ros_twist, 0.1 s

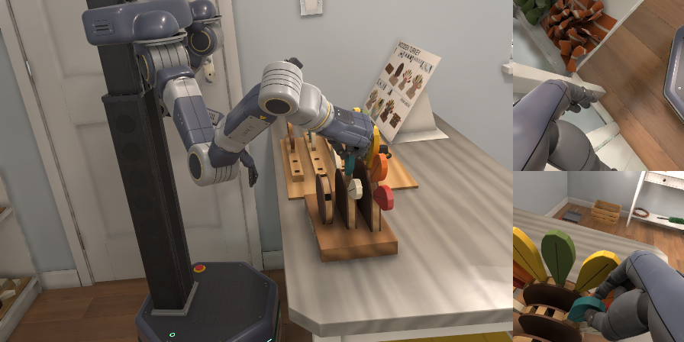R 507 -435 973, 2 48 -88, 99 10 7, 1, tips 15 35 124, 16 56 125, 6 45 63, -10 43 56, -22 41 51. L 92 359 563, -42 0 -91, -91 0 42, 96, tips 15 12 123, 21 -106 124, 4 -106 125, -13 -107 122, -28 -104 102. Base. Camera 470 -1275 1310, -17 90 -40, 99 13 -11

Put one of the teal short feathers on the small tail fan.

right_twist: {linear: {x: 0.002, y: 0.010, z: -0.024}, angular: {x: 0.00, y: 0.00, z: 0.00}}
right_gripper: {position: 0.000}
right_thumb: {thumb_x: 0.000, thumb_y: 0.000, thumb_z: 0.000}
right_index: {index_x: 0.000, index_y: 0.000, index_z: 0.000}
right_middle: {middle_x: 0.000, middle_y: 0.000, middle_z: 0.000}
right_ring: {ring_x: 0.000, ring_y: 0.000, ring_z: 0.000}
right_little: {little_x: 0.000, little_y: 0.000, little_z: 0.000}
left_twist: {linear: {x: 0.000, y: 0.000, z: 0.000}, angular: {x: 0.00, y: 0.00, z: 0.00}}
left_gripper: {position: 0.096}
left_thumb: {thumb_x: 0.000, thumb_y: 0.000, thumb_z: 0.000}
left_index: {index_x: 0.000, index_y: 0.000, index_z: 0.000}
left_middle: {middle_x: 0.000, middle_y: 0.000, middle_z: 0.000}
left_ring: {ring_x: 0.000, ring_y: 0.000, ring_z: 0.000}
left_little: {little_x: 0.000, little_y: 0.000, little_z: 0.000}
cmd_vel: {linear: {x: 0.000, y: 0.000}, angular: {z: 0.00}}
